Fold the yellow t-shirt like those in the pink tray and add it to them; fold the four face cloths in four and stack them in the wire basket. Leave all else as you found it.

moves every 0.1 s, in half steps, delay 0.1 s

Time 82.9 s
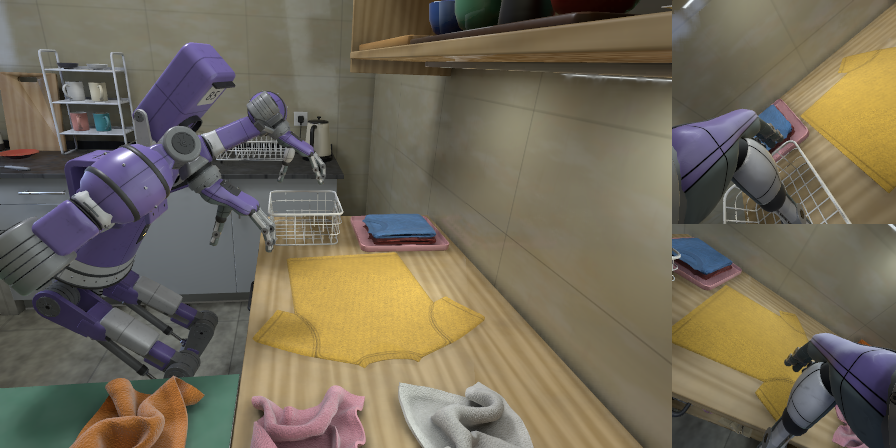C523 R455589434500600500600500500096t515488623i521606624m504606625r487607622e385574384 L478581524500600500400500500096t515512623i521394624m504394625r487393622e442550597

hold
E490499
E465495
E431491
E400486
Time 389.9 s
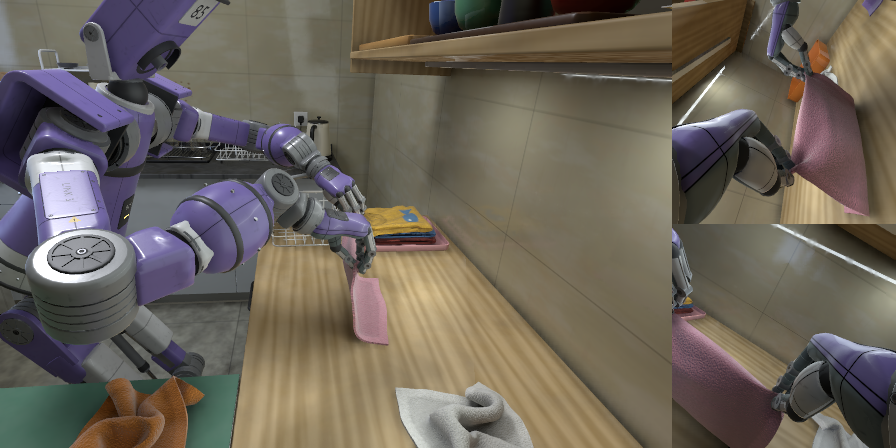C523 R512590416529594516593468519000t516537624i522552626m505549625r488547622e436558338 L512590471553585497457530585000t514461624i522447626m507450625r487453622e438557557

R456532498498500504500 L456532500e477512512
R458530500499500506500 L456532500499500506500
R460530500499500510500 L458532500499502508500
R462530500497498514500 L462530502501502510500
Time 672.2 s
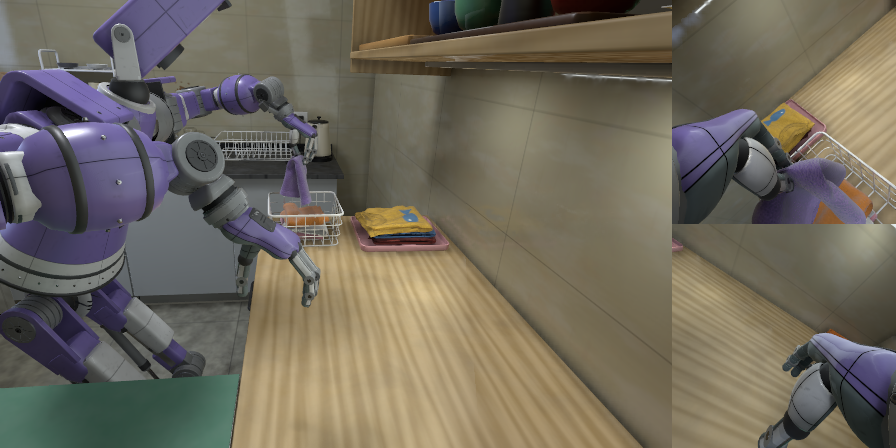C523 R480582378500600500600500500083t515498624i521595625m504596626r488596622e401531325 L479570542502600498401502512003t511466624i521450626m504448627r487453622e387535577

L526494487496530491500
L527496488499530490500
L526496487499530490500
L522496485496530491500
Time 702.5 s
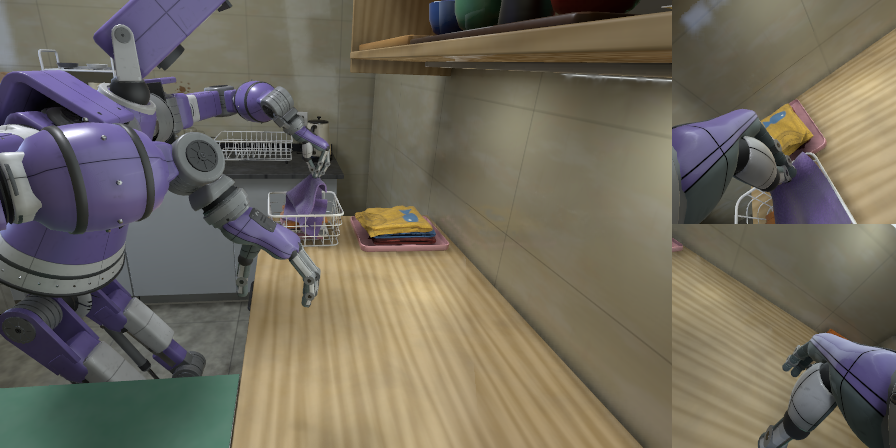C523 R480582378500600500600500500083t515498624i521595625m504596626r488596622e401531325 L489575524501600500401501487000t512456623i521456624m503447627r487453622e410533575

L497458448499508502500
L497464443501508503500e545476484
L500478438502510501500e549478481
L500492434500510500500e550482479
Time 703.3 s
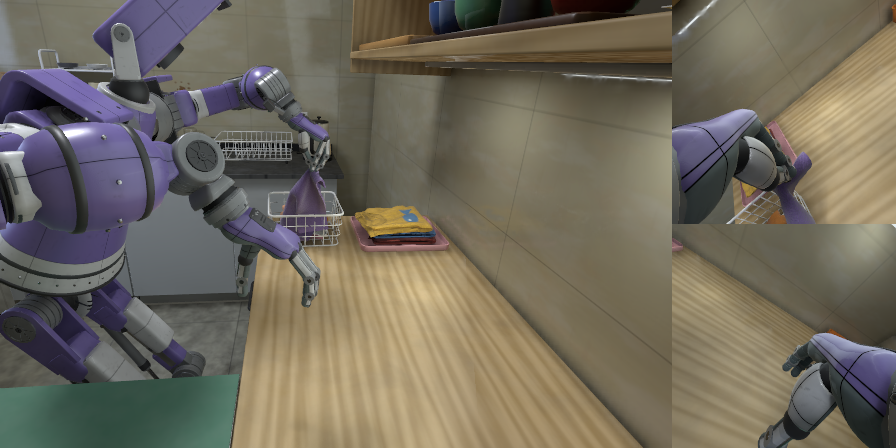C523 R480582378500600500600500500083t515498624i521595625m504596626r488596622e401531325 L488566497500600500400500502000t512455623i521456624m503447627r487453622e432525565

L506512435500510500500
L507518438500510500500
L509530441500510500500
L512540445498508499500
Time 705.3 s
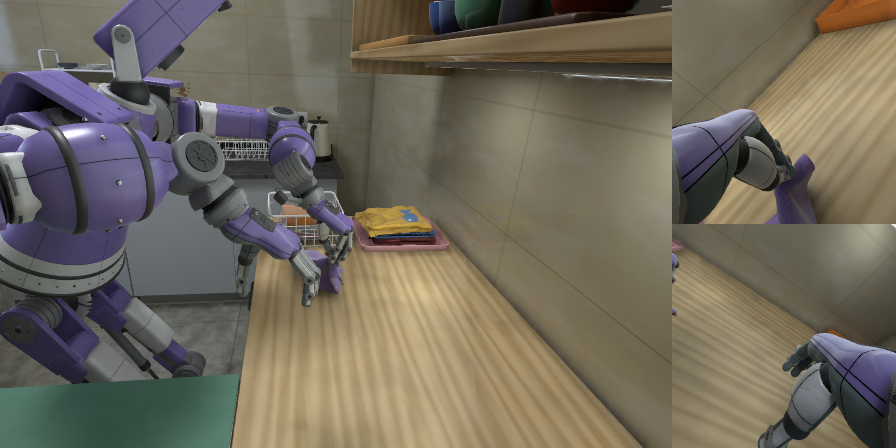C523 R480582378500600500600500500083t515498624i521595625m504596626r488596622e401531325 L503607450500600500403500525000t512455623i521456624m503447628r487453622e463545530

L514524483500502500500
L512520486
L508518489500502500500
L508514490
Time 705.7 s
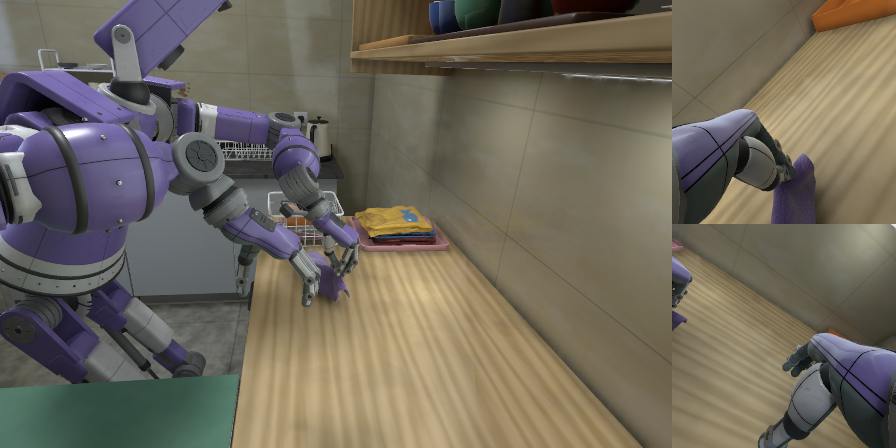C523 R480582378500600500600500500083t515498624i521595625m504596626r488596622e401531325 L507613446500600500404500527000t512455623i521456624m503447628r487453622e465548525

hold
L503502499
L500500500
hold
E498500
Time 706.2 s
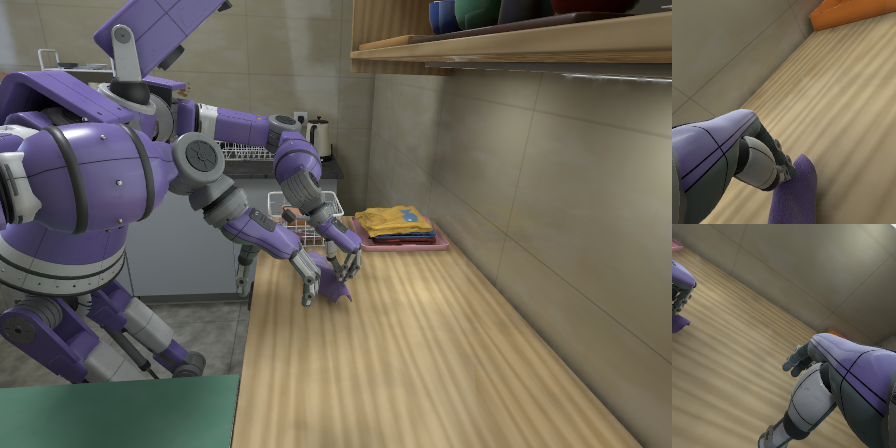C523 R480582378500600500600500500083t515498624i521595625m504596626r488596622e401531325 L508615445500600500404500527000t512455623i521456624m503447628r487453622e465549524

E481500
E452500
E423500
E408500
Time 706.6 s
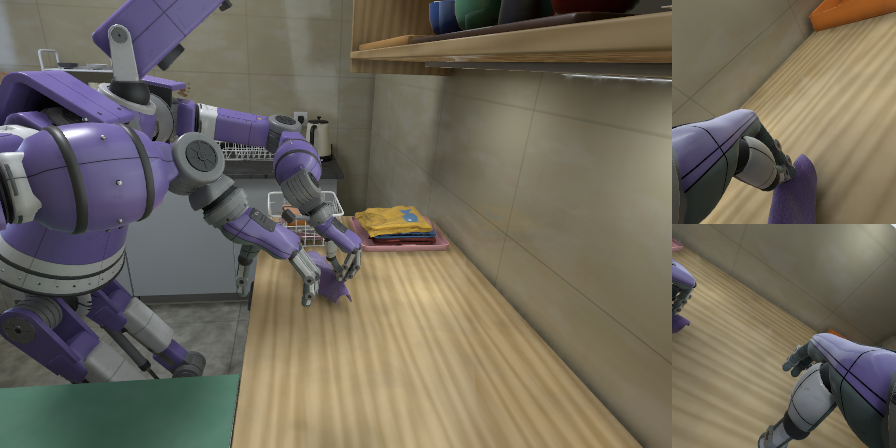C523 R480582378500600500600500500083t515498624i521595625m504596626r488596622e401531325 L508615445500600500404500527000t512455623i521456624m503447628r487453622e465549524

E416500
E444500
hold
hold
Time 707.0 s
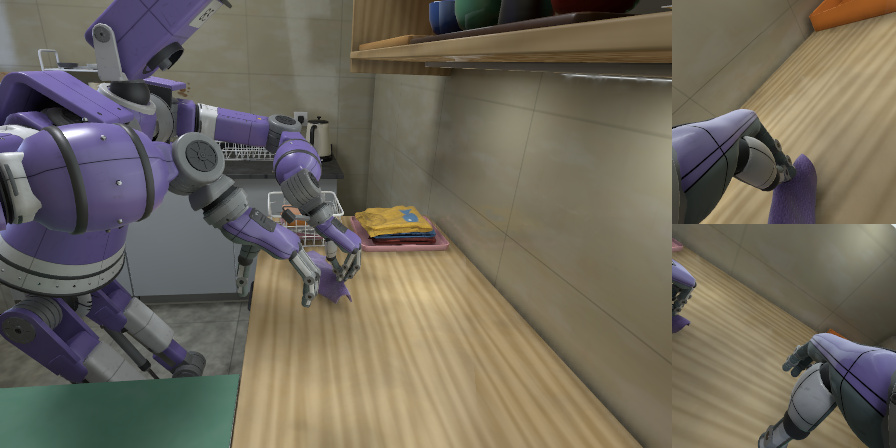C523 R480582378500600500600500500083t515498624i521595625m504596626r488596622e401531325 L508615445500600500404500527000t512455623i521456624m503447628r487453622e465549524

hold
hold
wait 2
L504506492500502500500
L511510485
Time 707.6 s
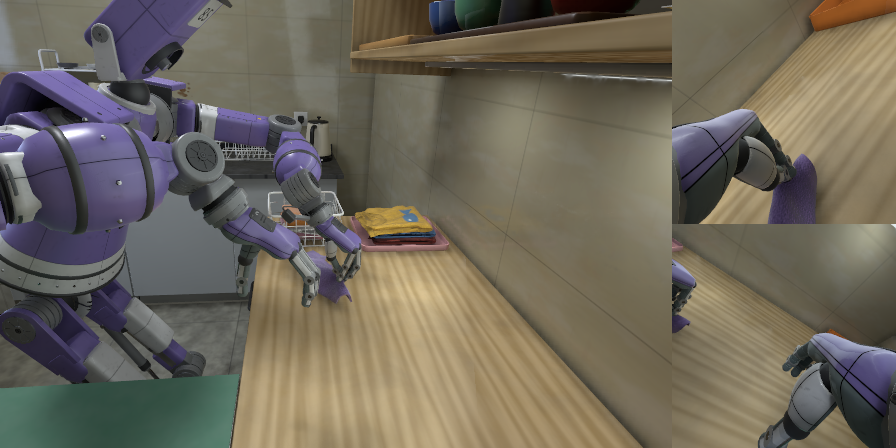C523 R480582378500600500600500500083t515498624i521595625m504596626r488596622e401531325 L508615445500600500404500527000t512455623i521456624m503447628r487453622e465549524

L517516475500502500500
L522520467e508506462
L526524461500502500500
L530522457500504498500
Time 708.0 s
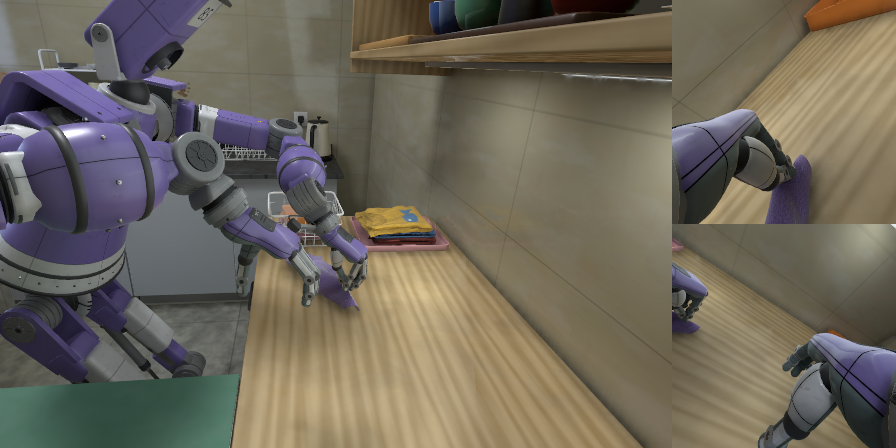C523 R480582378500600500600500500083t515498624i521595625m504596626r488596622e401531325 L512618439500600500404500529000t512455623i521456624m503447628r487453622e466551518

L532524455
L532520453500504500500
L532516453
L532514454
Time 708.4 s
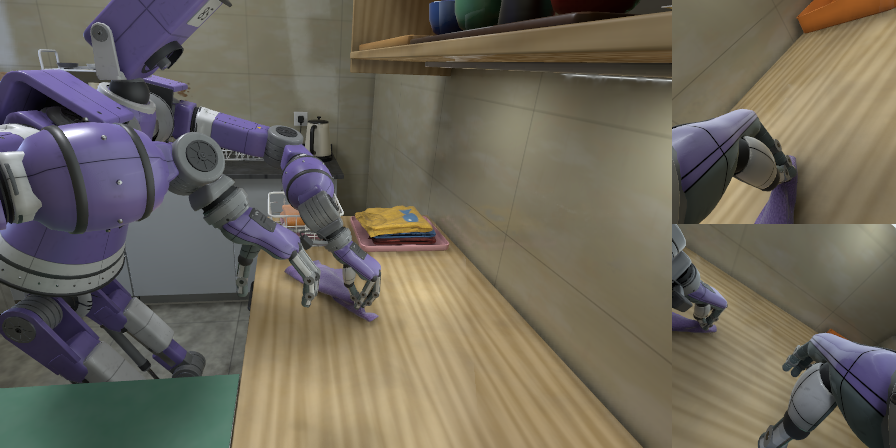C523 R480582378500600500600500500083t515498624i521595625m504596626r488596622e401531325 L519624428499600500405499531000t512455623i521455624m503447628r487453622e467555503

L534514454498502498500
L534512454498504498500
L532510459e491520441
L528508463500502498500e487524443
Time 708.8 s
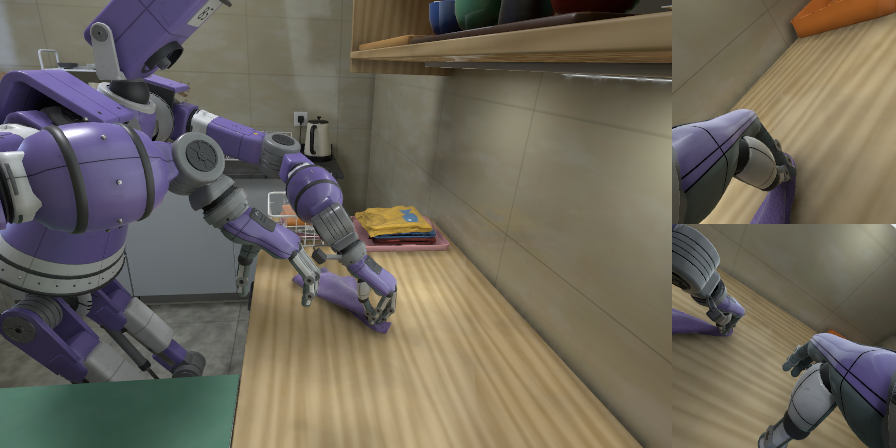C523 R480582378500600500600500500083t515498624i521595625m504596626r488596622e401531325 L526626420500600500406500533000t512455623i521456624m503447628r487453622e467557493

L524506469e484520449
L517506479500502500500e488512461
L509506488e493508480
hold
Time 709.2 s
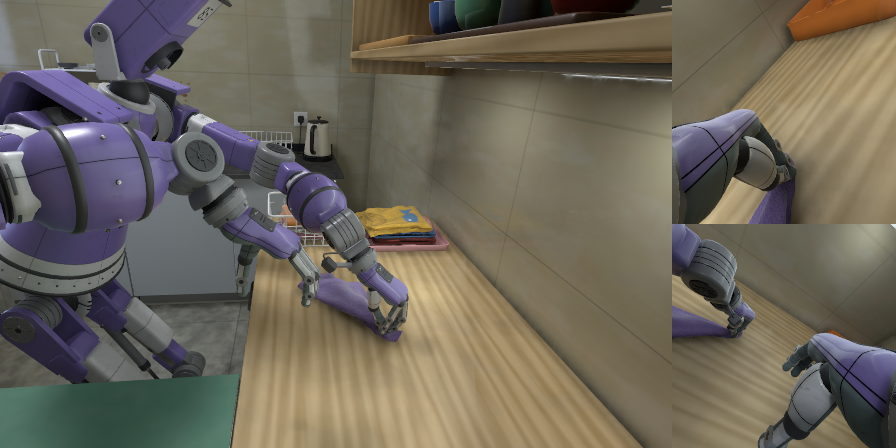C523 R480582378500600500600500500083t515498624i521595625m504596626r488596622e401531325 L530627414499600500406499534000t512455623i521456624m503447628r487453622e464561482

hold
hold
Lt507468481i497517490m502516491r500498500
Lt505488494i499501498m501504496r500491501
Lt503512501i501484502m501490498r498479502
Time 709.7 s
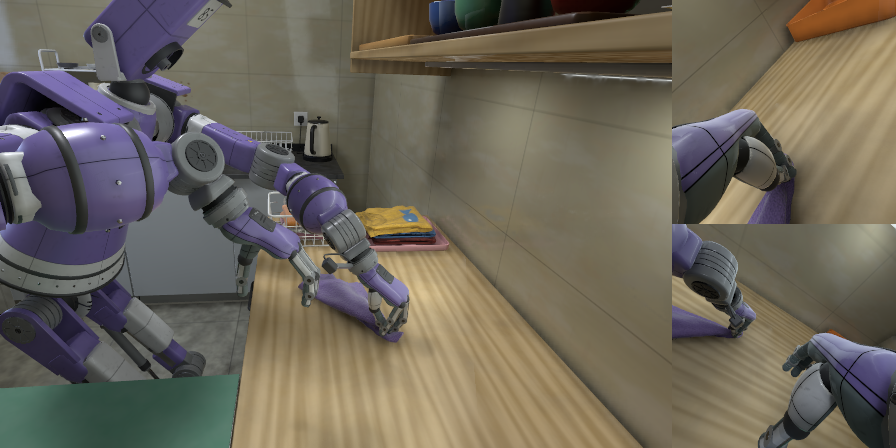C523 R480582378500600500600500500083t515498624i521595625m504596626r488596622e401531325 L530627414500600500406500534000t512455623i521456623m501446628r487452622e464561481

Lt503521502i500477502m501486499r500485500
Lt504523502i501485501m502486498r501492499
Lt502517500i500490500m501493499r501495499
Lt500504500
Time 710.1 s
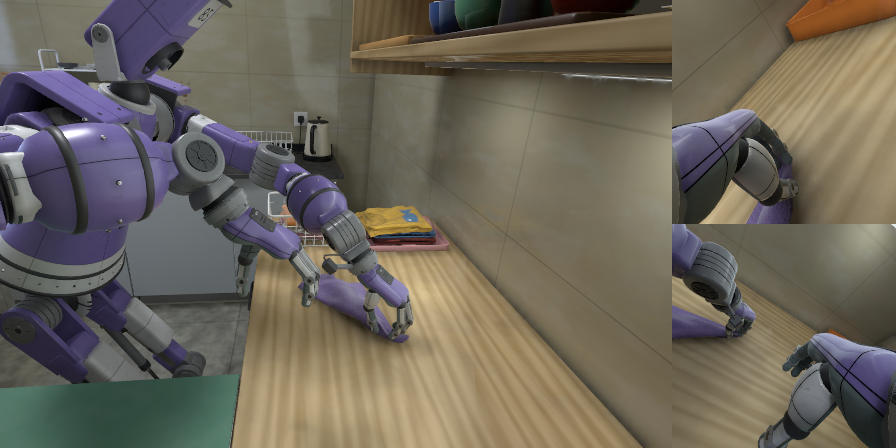C523 R480582378500600500600500500083t515498624i521595625m504596626r488596622e401531325 L530627414500600500406500534026t515475624i522435625m504432625r487435622e464561481

Lt499499500i499497500r500497500
Lt499497500
Lt500494499i500502500r500504500
Lt501490498i500505499m500502500r500505500
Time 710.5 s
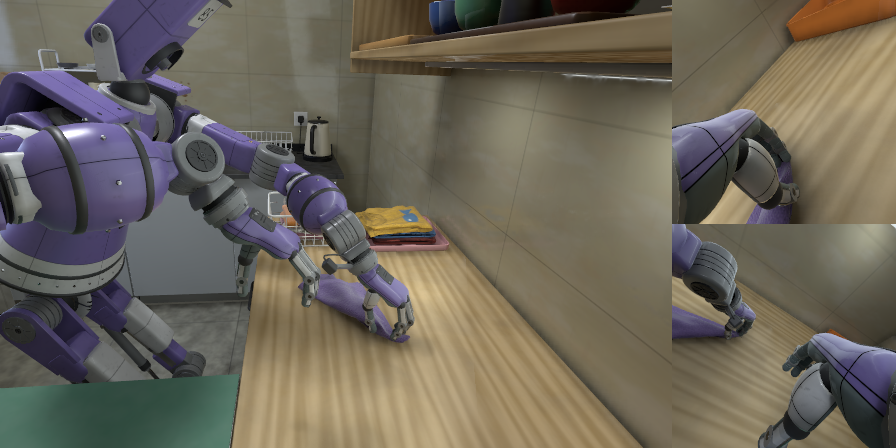C523 R480582378500600500600500500083t515498624i521595625m504596626r488596622e401531325 L530627414500600500406500534029t515476624i521432625m504431625r487432622e464561482

Lt501485496i500508498m500504499
Lt501488497i500507498m500504499r500502500
Lt500496500i500503500r500502500
Lt500503502i500499501r500502500
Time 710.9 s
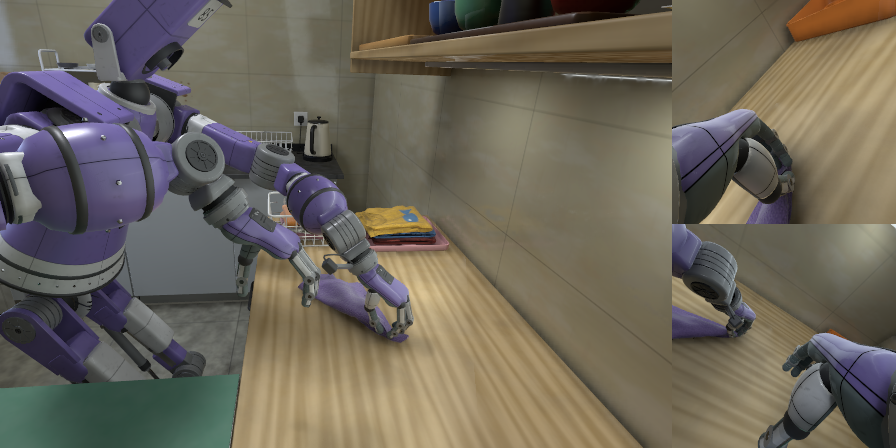C523 R480582378500600500600500500083t515498624i521595625m504596626r488596622e401531325 L530627414500600500406500534009t516462621i521440624m504435624r487437622e464561482

Lt499505502m500500501r500503500
Lm500501501r500503500
L500498500t500503501i500499501
L500490500t500503501
L500478502r500501500
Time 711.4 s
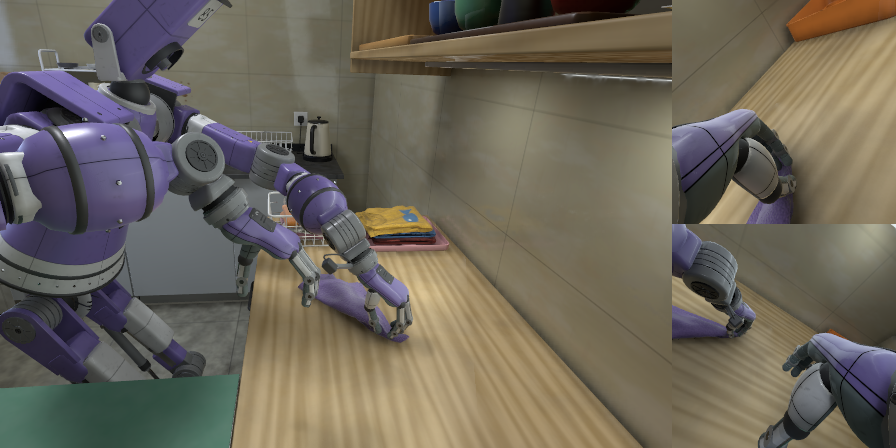C523 R480582378500600500600500500083t515498624i521595625m504596626r488596622e401531325 L530626414500600500406500534015t515467623i521438625m504436625r487440622e464561482

L500466504r500501500
L498458506500502500500t500505501i500495500m500497500r500492500
L496450510500508500500t500507500i500494500m500495500r500490500
L495450522500514500500t500506500
